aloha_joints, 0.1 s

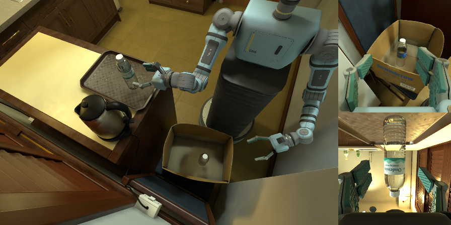R joints 48 3 101 -77 -106 -148, 425 -447 1137, 1 -95 -31, 100 1 0, 90. L joints -3 23 97 80 -55 114, 426 160 815, 57 -71 -41, -78 -62 0, 83. Torso joints 323. Camera 755 -72 1720, -34 -27 -90, -45 89 -10
[-0.049, 0.397, 1.695, 1.392, -0.959, 1.981, 0.70, 0.842, 0.056, 1.764, -1.345, -1.844, -2.580, 0.75, 0.323]

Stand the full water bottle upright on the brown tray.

done
